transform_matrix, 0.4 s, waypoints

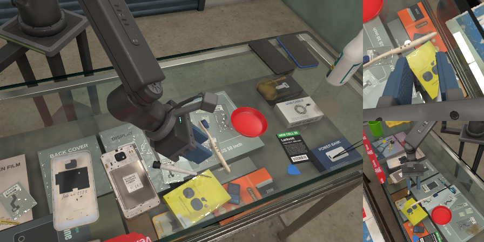R 571 -231 57, 70 27 -66, 47 -87 15, 32. Camera 609 -551 537, -16 60 -79, 92 38 10
matrix: 0.536 0.468 0.703 0.571 0.413 -0.871 0.265 -0.231 0.736 0.148 -0.660 0.057; gripper: 0.032

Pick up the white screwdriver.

matrix: 0.597 0.227 0.769 0.571 0.137 -0.974 0.181 -0.261 0.790 -0.002 -0.613 0.053
